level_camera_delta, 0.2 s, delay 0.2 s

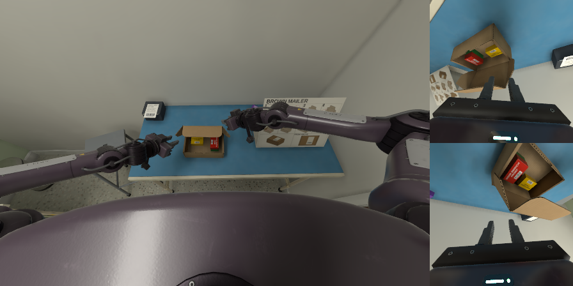R 60 562 434, -43 71 55, -81 -4 -58, 32. L -198 591 337, 36 68 64, -82 -9 56, 31. Base. Camera 797, 0 88 48, 100 0 0

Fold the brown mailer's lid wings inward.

R522540454523492483500 L487519536513506510500 B500500500
